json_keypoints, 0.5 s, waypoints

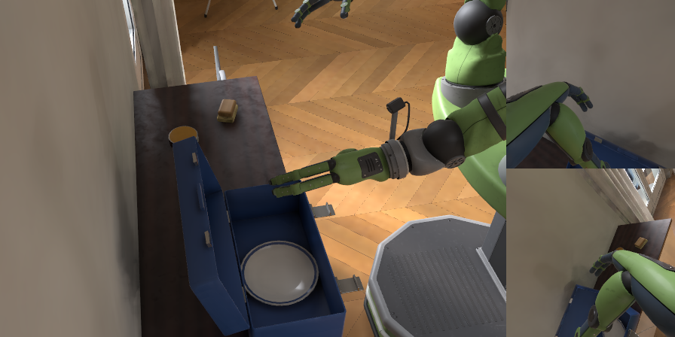R 527 -111 514, 68 69 -23, 57 -70 -43, 118, tips 15 -28 141, 23 110 144, 6 110 144. L 679 325 468, 71 -44 -55, -68 -61 -40, 100, tips 15 16 142, 23 -98 144, 6 -99 144. Camera 848 1004 1167, -10 -71 -70, -99 17 -3
{"right": {"points": [444.7, -194.5, 540.7, 487.4, -62.9, 542.9, 566.2, -159.9, 484.1], "thumb": [15.1, -27.7, 140.8], "index": [23.2, 110.2, 143.8], "middle": [6.2, 110.4, 143.8]}, "left": {"points": [593.7, 377.5, 534.3, 637.9, 288.5, 444.2, 719.9, 362.0, 491.7], "thumb": [15.1, 16.3, 142.4], "index": [23.1, -98.5, 143.5], "middle": [6.0, -98.7, 143.7]}}

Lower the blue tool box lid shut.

{"right": {"points": [445.2, -194.8, 540.4, 487.8, -63.0, 542.7, 566.7, -160.0, 483.9]}, "left": {"points": [689.3, 249.3, 461.6, 733.1, 222.0, 337.7, 817.2, 239.9, 421.9], "thumb": [15.2, 16.6, 142.3], "index": [23.6, -97.9, 143.7], "middle": [6.0, -98.9, 143.7]}}
